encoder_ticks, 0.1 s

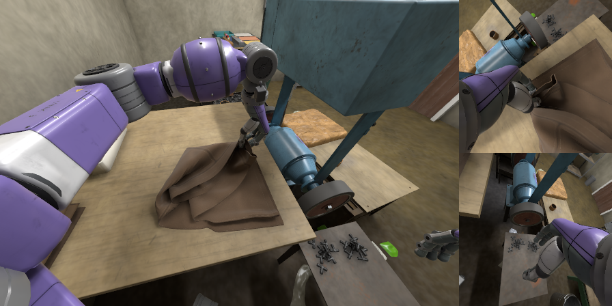R joints -35 90 67 139 75 -73 43, 373 -285 75, -26 -4 -97, 96 14 -26, 69, tips 15 4 124, 21 89 125, 4 89 126, -12 90 122. L joints 119 36 -81 90 87 -95 2, 515 153 90, -36 46 -82, -50 64 58, 0, tips 17 -48 121, 20 -62 126, 5 -59 124, -13 -55 122. Torso joints 329. Base. Head 26 46. Camera 186 35 410, 63 30 -72, 43 -90 0
1649,3076,2814,3626,2896,1217,2539,69,15,4,124,21,89,125,4,89,126,-12,90,122,3399,2461,1130,3078,3034,965,2066,0,17,-48,121,20,-62,126,5,-59,124,-13,-55,122,329,0,0,2048,2340,2569

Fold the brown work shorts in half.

1649,3075,2814,3625,2896,1218,2538,69,15,5,124,21,89,125,4,89,126,-12,90,122,3380,2394,1115,3002,3007,982,2057,0,18,-67,110,20,-43,119,5,-52,121,-13,-55,122,329,0,0,2048,2340,2569
